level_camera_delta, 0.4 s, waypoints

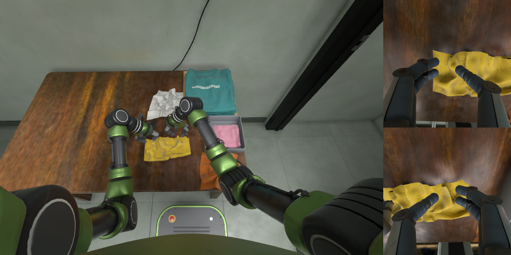R -70 796 420, 1 100 -1, 100 -1 9, 30, tips 0 -24 145, 12 23 146, -12 23 146. L -217 804 394, 3 100 9, 100 -3 5, 29, tips 0 24 146, 12 -23 147, -12 -23 147. Base. Head 0 60. Camera 859, 0 87 50, 100 0 0

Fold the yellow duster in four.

R500519490502486500492t500503500i500499501m500497500 L505520500494501502487t500491497i500507498m500508498 B500499500 E501500
